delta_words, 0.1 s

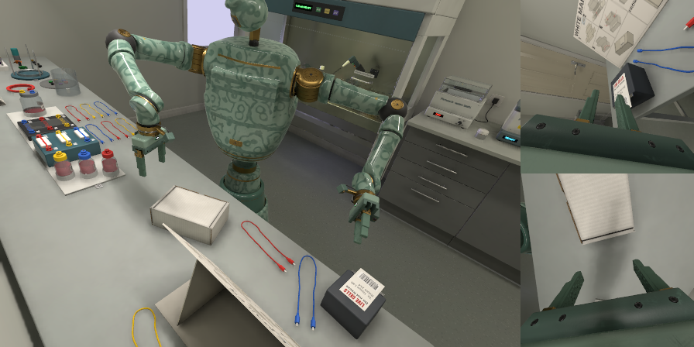R -288 523 768, -1 100 -1, -32 -1 -95, 89. L 363 545 556, -29 26 -92, -4 96 28, 30. Base. Camera 705, 7 55 83, 99 -13 0

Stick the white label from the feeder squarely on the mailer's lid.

R right 0 L right 30 down 2 near 16 tipnear 7 cw 7 tipright 5 open 3 B500500500
